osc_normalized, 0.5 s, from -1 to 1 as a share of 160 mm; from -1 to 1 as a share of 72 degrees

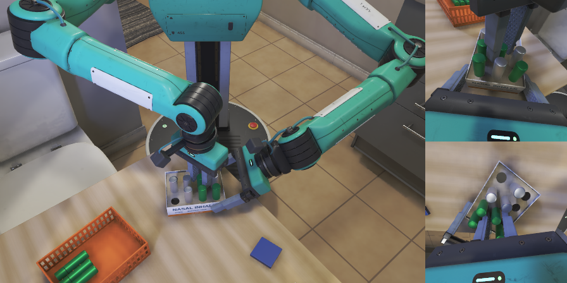R 646 -7 61, 0 0 -100, -61 -79 0, 23. L 641 24 24, 11 -85 -51, -99 -13 0, 97. Camera 1116 22 696, -68 0 -74, 0 100 0

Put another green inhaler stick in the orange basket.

[0.004, -0.002, -0.017, 0.006, 0.001, 0.000, 0.77, 0.000, 0.000, 0.000, 0.000, 0.000, 0.000, -0.68]
